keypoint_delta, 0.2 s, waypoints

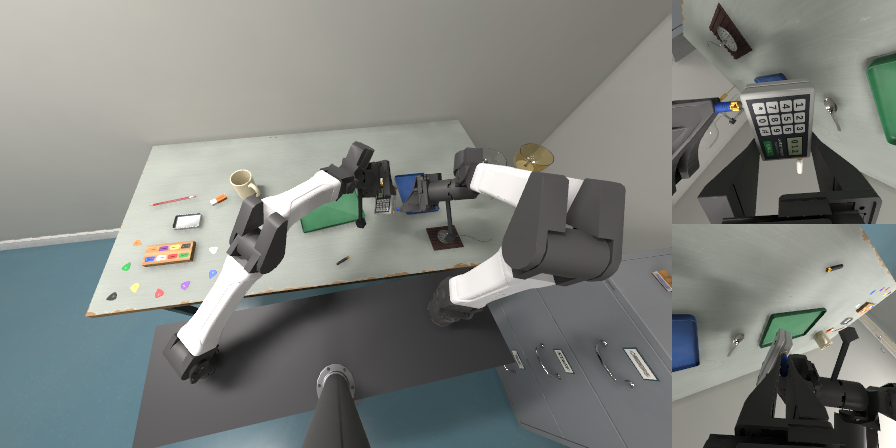R 210 576 382, -70 62 34, -70 -53 -48, 8. L 163 597 457, 70 57 42, -71 62 34, 65. Camera 729, 0 87 50, 100 0 0

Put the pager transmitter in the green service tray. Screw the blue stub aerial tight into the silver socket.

R500500499494502490501497513 L500500500507494497492507503
